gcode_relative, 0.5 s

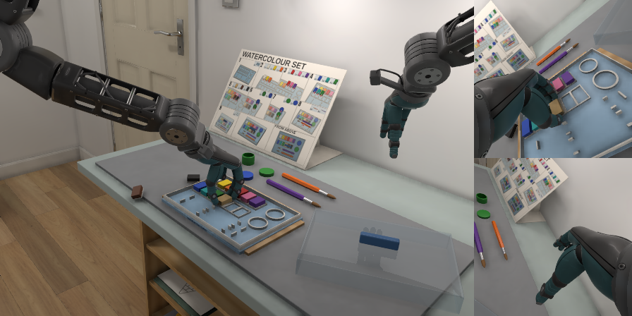R 286 -309 179, -1 0 -100, 99 14 -1, 96, tips 15 -12 123, 21 106 124, 4 106 125, -13 107 122. L 176 29 37, 0 1 -100, -86 51 1, 32, tips 15 -23 124, 24 -70 125, 7 -69 125, -10 -43 56. Base. Camera -618 -257 507, 87 28 -41, 32 -95 3

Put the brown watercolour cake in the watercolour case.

T2 G91 G1 X-7.7 Y47.8 Z20.9 A-4.1 B-0.8 C7.1 S36.1
T2 M100 (middle) 0.0 -2.4 0.1
T2 M100 (ring) 0.0 1.0 3.6
